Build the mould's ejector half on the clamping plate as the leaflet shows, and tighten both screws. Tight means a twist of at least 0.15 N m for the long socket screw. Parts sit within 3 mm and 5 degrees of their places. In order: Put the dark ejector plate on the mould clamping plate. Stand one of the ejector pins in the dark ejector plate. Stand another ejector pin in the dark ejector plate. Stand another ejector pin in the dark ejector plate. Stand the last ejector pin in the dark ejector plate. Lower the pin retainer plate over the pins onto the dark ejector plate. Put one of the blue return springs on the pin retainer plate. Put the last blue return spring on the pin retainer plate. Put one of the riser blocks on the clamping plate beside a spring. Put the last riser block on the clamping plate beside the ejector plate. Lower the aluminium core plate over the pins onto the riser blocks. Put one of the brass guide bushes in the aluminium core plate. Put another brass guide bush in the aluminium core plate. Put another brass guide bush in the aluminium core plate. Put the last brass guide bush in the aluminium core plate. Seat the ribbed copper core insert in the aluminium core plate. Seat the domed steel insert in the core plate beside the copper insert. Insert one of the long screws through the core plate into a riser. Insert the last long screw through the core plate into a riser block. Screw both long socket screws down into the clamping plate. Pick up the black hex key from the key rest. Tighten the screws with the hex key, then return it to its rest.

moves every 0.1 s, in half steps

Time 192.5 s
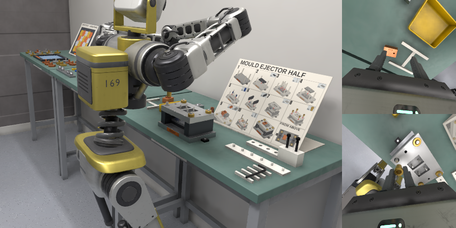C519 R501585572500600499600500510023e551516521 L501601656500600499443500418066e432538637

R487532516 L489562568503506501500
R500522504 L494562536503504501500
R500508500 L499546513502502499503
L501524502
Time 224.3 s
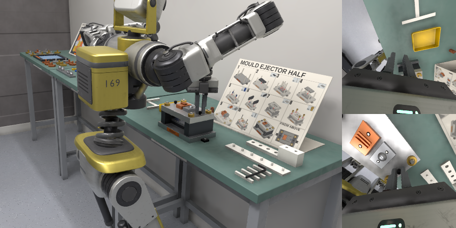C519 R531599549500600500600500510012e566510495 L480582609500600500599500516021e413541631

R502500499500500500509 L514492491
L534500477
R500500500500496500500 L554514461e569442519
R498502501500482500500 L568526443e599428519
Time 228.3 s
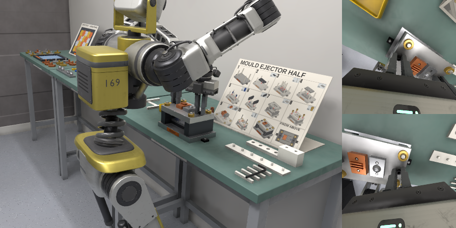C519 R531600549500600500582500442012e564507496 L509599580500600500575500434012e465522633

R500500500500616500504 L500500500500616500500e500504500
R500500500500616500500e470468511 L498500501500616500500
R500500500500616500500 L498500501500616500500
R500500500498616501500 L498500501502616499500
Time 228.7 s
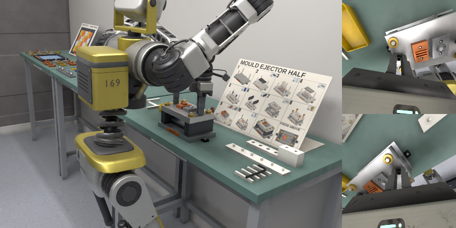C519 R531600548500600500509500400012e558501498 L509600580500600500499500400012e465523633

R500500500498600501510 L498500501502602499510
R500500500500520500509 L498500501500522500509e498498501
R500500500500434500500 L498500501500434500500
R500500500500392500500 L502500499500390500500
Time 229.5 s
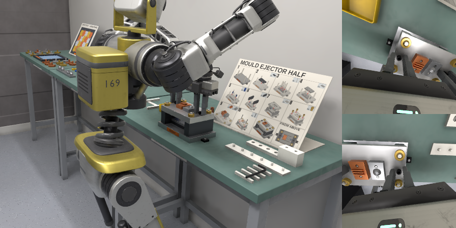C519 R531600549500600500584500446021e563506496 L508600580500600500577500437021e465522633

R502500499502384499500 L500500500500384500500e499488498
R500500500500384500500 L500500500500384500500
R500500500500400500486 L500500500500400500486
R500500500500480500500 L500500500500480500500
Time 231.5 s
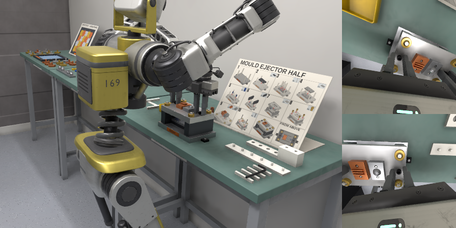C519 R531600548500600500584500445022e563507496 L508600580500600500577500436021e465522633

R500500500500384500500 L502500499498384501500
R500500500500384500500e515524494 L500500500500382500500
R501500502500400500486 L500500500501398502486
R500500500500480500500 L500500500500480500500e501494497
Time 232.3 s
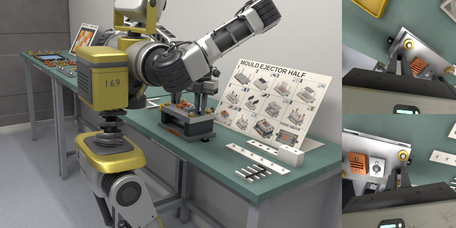C519 R531600548500600500582500442013e564508496 L508600580500600500575500434012e465522633

R500500500500616500500 L500500500500618500504
R500500500500616500500 L500500500500616500500e499504503
R500500500500616500500e469464509 L500498500500616500500
R500500500500616500500 L500498500500616500500
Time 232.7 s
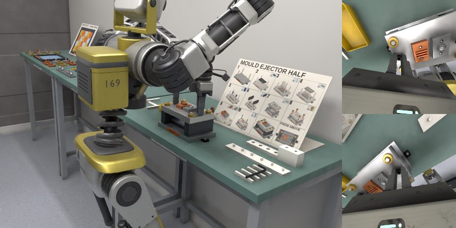C519 R531600548500600500509500400013e559501498 L508600580499600500498500400012e465523633

R500500500500600500510 L500498500499600498510
R500500500500520500509 L500498500499520498509
R502500499500434500500 L501500502500434500500e499492498
R502500499500392500500 L501502502500392500500
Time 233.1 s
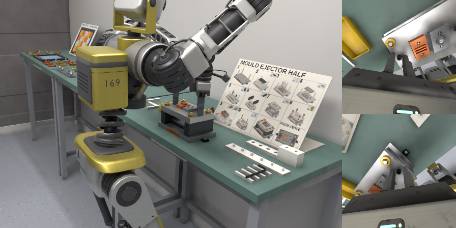C519 R531600548499600500513500401022e557500498 L508599580500600500502500400021e465524634

R500500500500384500500 L500500500500384500500
R500500500499384498500 L497500499500384500500e501490497
R501500502500384500500 L500500500500384500500
R500500500500384500500 L500500500498384501500
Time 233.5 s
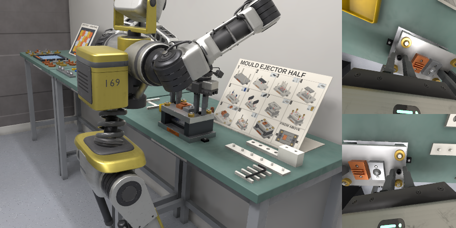C519 R531600548500600499584500445022e564507496 L508599580500600500577500437021e465522633

R500500500500384500500e517524494 L502500499498382501500e500490496
R500500500500384500500 L500500500500382500500
R500500500500392500500 L500500500501392502500
R500502500500432500500 L500500500501432502500
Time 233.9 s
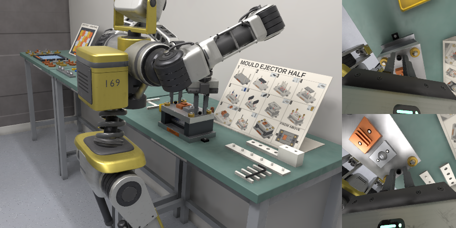C519 R531600548500600500598500522022e567513495 L509600580500600500599500512021e465521633

R500500500500474500500
R500500500 L500500500500496500500
hold
L500500500
R500500500500508500486 L500500500500508500486
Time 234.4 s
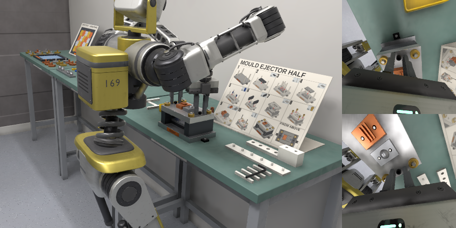C519 R531600548500600500596500527022e568514495 L509600580500600500599500517021e465521632

R500500500500548500500e492484501 L500500500500548500500e498500501
R500500500500592500500 L500500500500592500500
R500500500500612500500 L500500500500612500500
R500500500500616500500 L500500500500616500500e498508505
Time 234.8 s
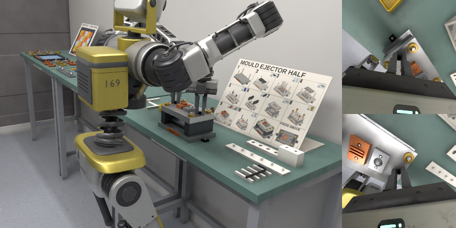C519 R531600548500600500596500471013e565510495 L508600580500600500592500462012e465522633

R500500500500616500500 L500500500500618500500
R500500500500616500500e475466507 L500500500500618500504e498502501
R500500500500616500500 L500500500500616500500
R500500500500616500500 L500500500500616500500
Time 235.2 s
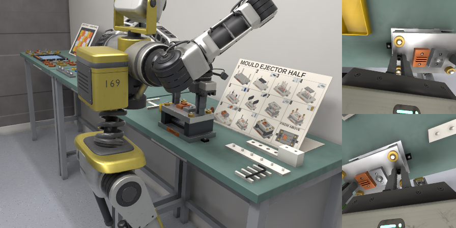C519 R531600548499600500540500409013e560503497 L509600580500600500530500405012e465523633

R500500500500616500500 L498500501500616500500e497506503
R500498500500600500510 L498500501499600498510
R500498500499520498509 L498498501500520500509
R500500500499434498500 L500498500500434500500
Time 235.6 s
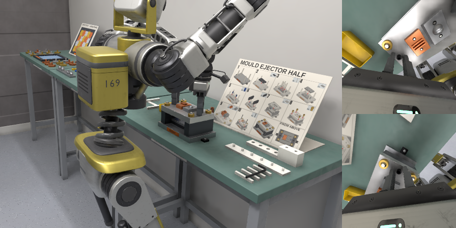C519 R531599548500600500484500401023e556499498 L508599580500600500474500403022e465524634

R502502499500392500500 L502500499500392500500e501490497
R502500499500384500500 L502502499500384500500
R500500500500384500500 L500500500500384500500
R500500500500384500500 L500500500498384501500e497490499
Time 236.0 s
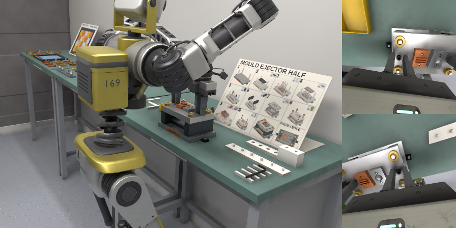C519 R531600548500600500562500422022e563506496 L508599580500600500553500415021e465523633

R501500502500384500500 L500500500498384501500
R500500500499384498500e516522496 L500500500500384500500
R500500500500384500500 L500500500500384500500
R500500500500400500486 L500500500500398500486
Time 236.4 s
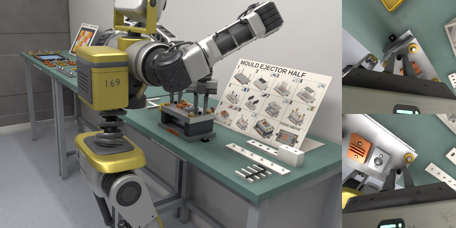C519 R531600548500600500600500496022e567512495 L508599580500600500599500485021e465521633

R502500499500480500500 L500500500501478502500e503492497
R500500500500566500500e489482504 L500500500500566500500
R500500500500608500500 L500500500500608500500
R500500500500618500500 L500500500500616500500
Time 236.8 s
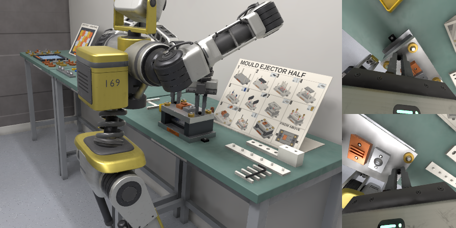C519 R531600548500600500596500472012e566510495 L508600580500600500592500462012e465521633

R500500500500618500500e479470506 L500500500500618500500
R500500500500616500504 L500500500500618500500e499504503
R500500500500616500500 L500500500500616500500
R500500500500616500500 L500500500502616499500
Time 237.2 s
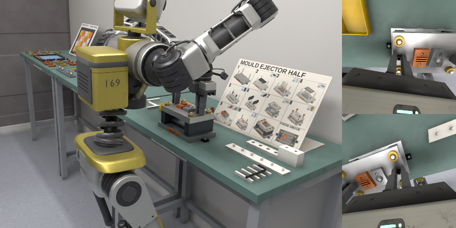C519 R531600548500600500540500408012e561504497 L508600580500600500530500405012e465523633

R500500500500616500500 L500500500500616500500e499506503
R500500500500600500510 L500500500500600500510
R500500500500520500509 L500500500500520500509
R500498500500434500500e516514496 L500500500500434500500
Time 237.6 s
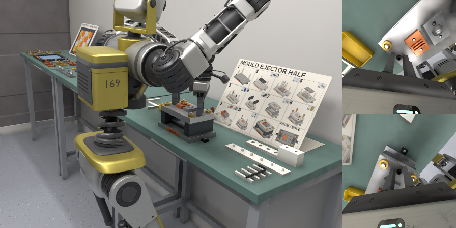C519 R531600548500600500484500401021e557500498 L508600580500600500474500403022e465524634

R502500499500392500500 L501500502500392500500
R502500499500384500500 L500500500500384500500e497488499
R500500500500384500500 L500500500500384500500
R500500500499384498500 L500500500500384500500
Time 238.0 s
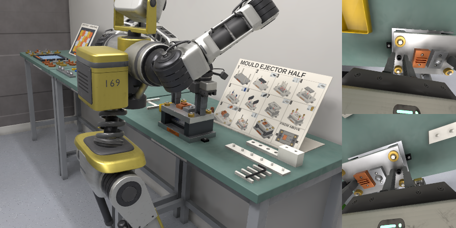C519 R531600548499600500562500422021e563506496 L508600580500600500553500415021e465523633

R500500500499384498500 L500500500500384500500e499490498
R500500500500384500500 L500500500500384500500
R500500500500384500500e515524494 L500500500500384500500
R500500500500398500486 L500500500500398500486
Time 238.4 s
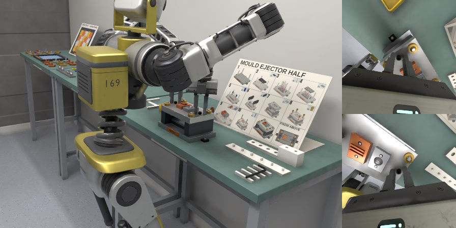C519 R531600548500600500600500496021e567512495 L509600580500600500599500485021e465521633

R500500500500478500500 L500500500500478500500
R500500500500566500500 L499500498500566500500e502500499
R500500500500610500500e483472506 L500500500500610500500
R500500500500616500500 L500500500500618500500
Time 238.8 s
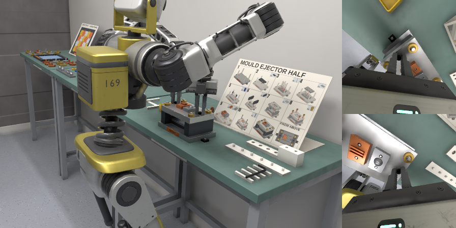C519 R531600548500600500596500471012e566510495 L509600580500600500592500461012e465521633

R500500500500616500500 L500500500500616500500
R500500500500616500500e477470506 L500500500500616500500e499506503
R500500500500616500500 L498500501500616500500
R500500500500618500500 L498500501500616500500
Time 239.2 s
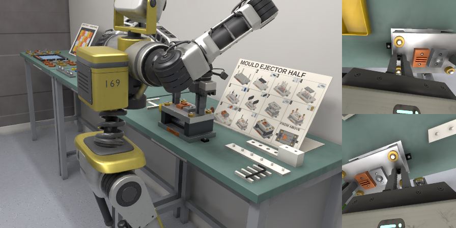C519 R531600548500600500541500409012e561504497 L509600580500600500530500405012e465523633

R500500500500618500500 L498498501502616499500e501506502
R500500500500600500510 L498498501502600499510
R502500499500520500509 L498498501500522500509
R500500500500434500500 L500500500498434501500e499494498
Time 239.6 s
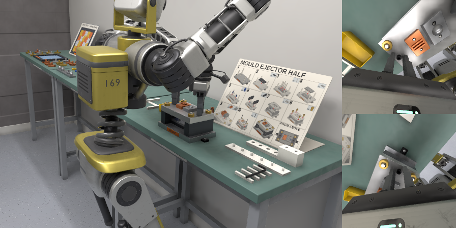C519 R531600548500600500484500401021e557500498 L508599580500600500473500404021e465525634

R500500500500392500500 L500500500500392500500
R500500500500384500500 L500500500500384500500
R500500500500382500500 L500500500500384500500e501492497
R501500502500382500500 L500500500498382501500
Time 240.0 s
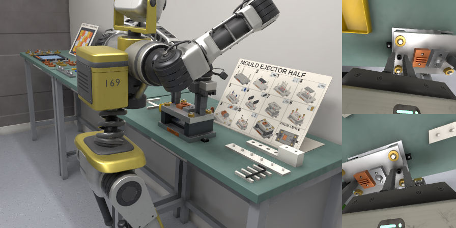C519 R531600548500600500562500422021e563507496 L508600580500600500553500415021e465523633

R501500502502384499500e515522494 L500500500499384503500e500490496
R500500500502384499500 L500500500500384500500
R499500498500384500500 L500500500500384500500
R500500500500400500486 L500500500500400500486e501492497
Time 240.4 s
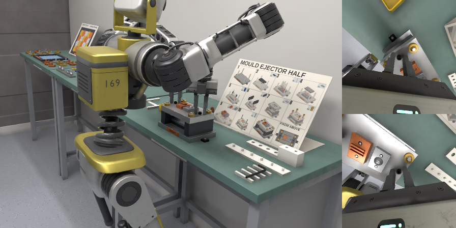C519 R531600548500600500600500496021e567512495 L508599580500600500599500485021e465521633

R501500502500480500500 L501500502500478500500
R500500500500566500500 L500500500500566500500
R500500500500608500500e483472506 L500500500500608500500e501506502
R500500500500616500500 L500500500500616500500
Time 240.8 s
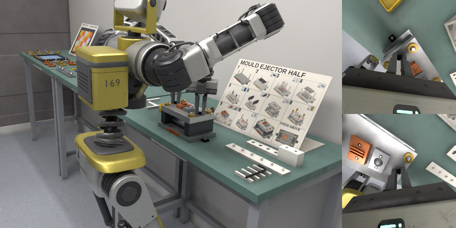C519 R531600549500600500596500472012e566511495 L508600580500600500592500462012e465522633

R500500500500616500500 L500500500500616500504
R500500500500616500500 L500500500502616499500e501506502
R500500500500616500500 L500500500502616499500
R500500500500616500500e469466509 L498500501500618500500
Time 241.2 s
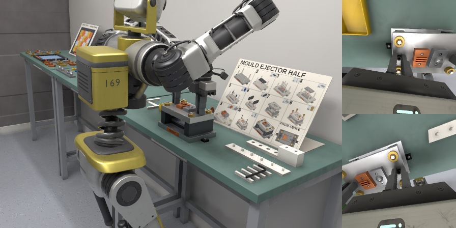C519 R531600548500600500541500409012e562505497 L509600580500600500531500405012e465523633

R500500500500616500500 L498500501500618500500e498504501
R500500500500600500510 L498500501500600500510
R500500500500520500509 L498500501500520500509
R500500500500434500500 L500500500500434500500
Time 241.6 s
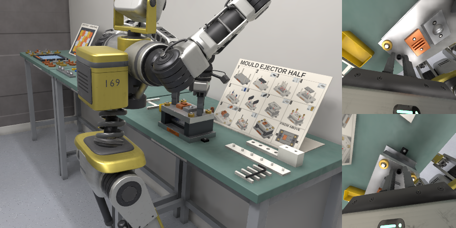C519 R531600548500600500484500401021e557500498 L508600580500600500474500404021e465524634

R500500500500392500500 L502500499500392500500e501490497
R502500499500384500500 L502498499500384500500
R500500500499384498500 L500498500500384500500
R500500500499384498500 L500500500500384500500e501492497
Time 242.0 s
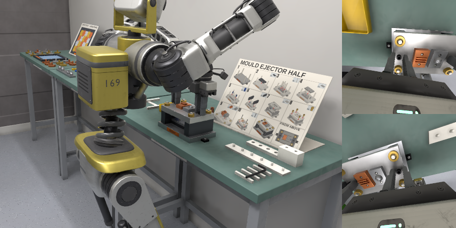C519 R531600548500600500562500422021e563507496 L508599580500600500553500415021e465523633

R500500500500384500500 L500502500498384501500
R500500500500384500500 L500500500498382501500e500490496
R500500500500384500500 L500500500500382500500
R500500500500392500500e511518496 L500500500501392502500
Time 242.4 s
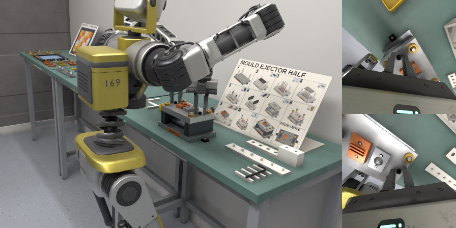C519 R531600548500600500600500496021e567513495 L508599580500600500599500486021e465521633

R500500500500432500500 L500500500500432500500
R500500500500474500500 L500500500500474500500
hold
L500500500
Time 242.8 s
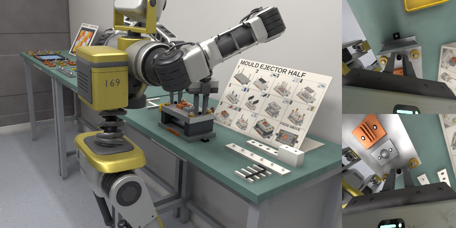C519 R531600548500600500596500527021e568514494 L508600580500600500599500517021e465521633

R500500500500510500486 L500500500500510500486
R500500500500550500500 L500500500500550500500
R500500500500592500500 L500500500500592500500e497504503
R501500502500612500500 L500500500500612500500
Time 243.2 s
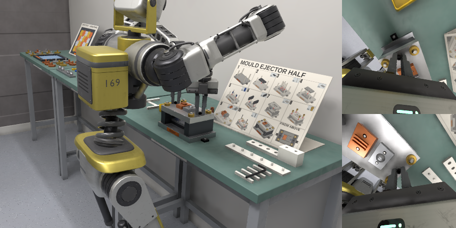C519 R531600548500600500600500492012e567512495 L508600580500600500598500482012e465521633

R501500502500614500500e481472507 L500500500500616500500
R501500502500616500500 L500500500500616500500
R501500502500616500504 L500500500500616500500e499504503
R503500501500616500500 L500500500500616500504
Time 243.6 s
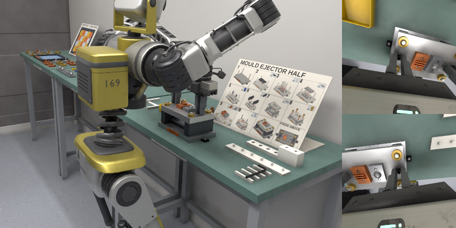C519 R531600548500600500559500419012e563507496 L508600580500600500550500414012e465523633

R503500501500616500500 L500500500500616500500
R502500499499616498500e468464512 L500500500500616500500e497504503
R502500499499602498510 L500498500500600500510
R502500499499522498509 L498498501500522500509
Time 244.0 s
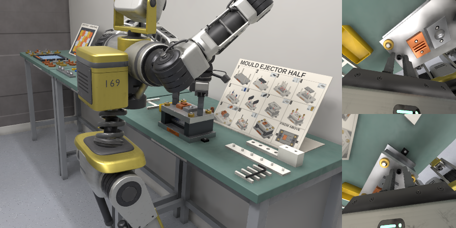C519 R531600548500600500481500402022e557500498 L508599580500600500471500404022e465524634

R500500500500434500500 L500500500500434500500
R500500500500390500500 L501502502500392500500e499492498
R500500500500384500500 L500500500500384500500
R500500500500384500500 L500498500500384500500
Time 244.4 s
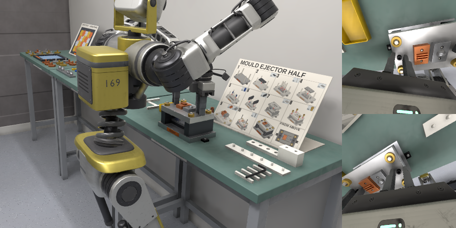C519 R531600548500600500544500410021e562505496 L508599580500600500534500406021e465523633

R500500500500384500500 L500500500500384500500e499492498
R500500500500384500500 L502500499500382500500
R500500500500384500500e513522495 L500500500500382500500e500488496
R500500500500384500500 L500500500500384500500
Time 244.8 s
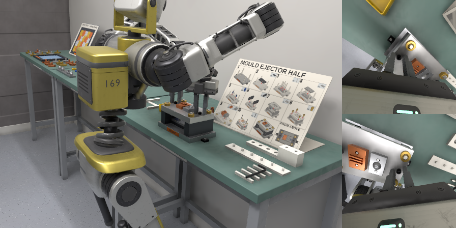C519 R531600548500600500597500475021e566511495 L509599580500600500594500465021e465522633

R500500500500398500486 L499500498500400500486
R500500500500478500500 L500500500500480500500
R500500500500566500500e491482503 L500500500500566500500e499502503
R500500500500610500500 L500500500500608500500
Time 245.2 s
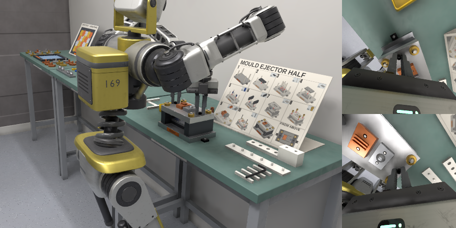C519 R531600548500600500600500493012e567512495 L508599580500600500598500482012e465521633

R500500500500616500500 L500500500500616500500
R500500500500616500500 L500500500500616500500e499506503
R500500500500616500500 L500500500500616500500
R500500500500616500500e476468509 L500500500500618500500
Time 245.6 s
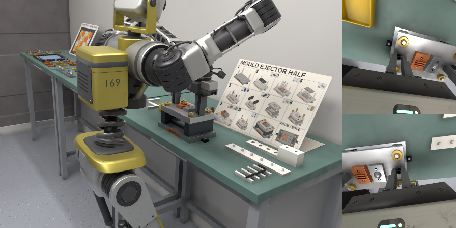C519 R531600548500600500559500419012e564507496 L508599580500600500550500414012e465523633

R500500500500616500500 L500500500500618500500
R500500500500618500500 L500500500500616500500e499506503
R500500500500602500510 L500500500500600500510
R500500500500520500509 L500500500500520500509
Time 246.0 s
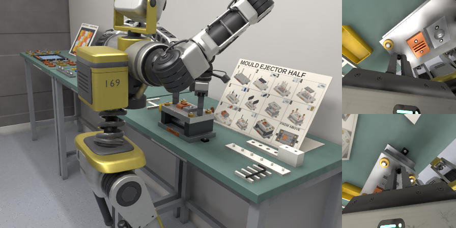C519 R531600548500600501481500402023e558500498 L508599580499600500471500404022e465525634

R500500500499434498500 L501500502500434500500e497492499
R502500499499392498500 L501500502500392500500
R502500499500384500500 L500500500500384500500
R500500500500382500500e523528494 L499500498500384500500e501492497
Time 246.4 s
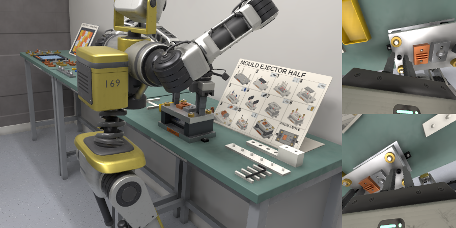C519 R531600548500600500544500410021e563506496 L508599580500600500534500406022e465524634

R500500500500384500500 L500500500500384500500
R500500500500384500500 L500500500500384500500
R500500500500384500500 L500500500500382500500e500490496
R500500500500384500500 L500500500500382500500
